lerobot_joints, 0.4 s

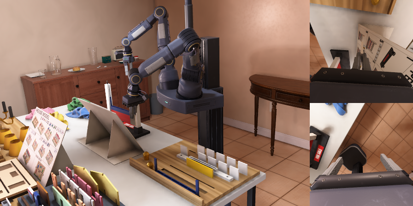R joints 4 -6 -30 119 -24 56 10, 270 -411 298, 0 0 -100, -52 -85 0, 110. L joints 49 36 44 101 140 -52 121, 465 296 208, 7 -22 -97, 94 33 -1, 5. Torso joints 586. Base. Camera 865 1778 737, -32 -90 -29, -93 35 -7
{"right_j1.pos": 3.5, "right_j2.pos": -5.7, "right_j3.pos": -29.7, "right_j4.pos": 119.5, "right_j5.pos": -23.6, "right_j6.pos": 56.2, "right_j7.pos": 10.0, "right_grip.pos": 100, "left_j1.pos": 48.7, "left_j2.pos": 36.5, "left_j3.pos": 43.9, "left_j4.pos": 100.5, "left_j5.pos": 140.5, "left_j6.pos": -52.4, "left_j7.pos": 121.3, "left_grip.pos": 4, "t1.pos": 586.5, "forward.pos": 0.0, "left.pos": 0.0, "turn_left.pos": 0.0}

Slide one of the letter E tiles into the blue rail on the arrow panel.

{"right_j1.pos": 3.6, "right_j2.pos": -5.7, "right_j3.pos": -29.7, "right_j4.pos": 119.5, "right_j5.pos": -23.6, "right_j6.pos": 56.2, "right_j7.pos": 9.9, "right_grip.pos": 100, "left_j1.pos": 32.1, "left_j2.pos": 40.4, "left_j3.pos": 40.6, "left_j4.pos": 98.6, "left_j5.pos": 138.1, "left_j6.pos": -51.7, "left_j7.pos": 136.6, "left_grip.pos": 0, "t1.pos": 586.4, "forward.pos": 0.2, "left.pos": 0.1, "turn_left.pos": 0.0}
